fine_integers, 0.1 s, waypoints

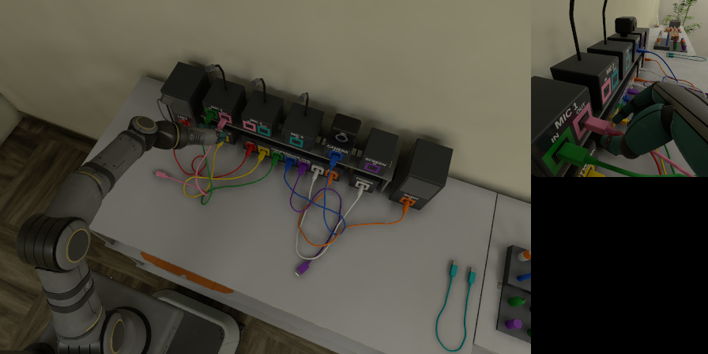R 613 -22 145, 70 -1 -71, -2 -100 0, 11, tips 13 23 104, 13 56 105, 5 37 62. Base. Camera 165 -349 1000, 39 17 -91, 37 -93 -1
61279,-2208,14470,29028,-295,11890,1064,1288,2325,10424,1301,5623,10495,548,3675,6199,0,0,0

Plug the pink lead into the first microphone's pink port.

61186,-2183,14407,29027,-240,11987,640,1288,2725,10424,1302,5323,10495,540,3658,6076,9,5,-1
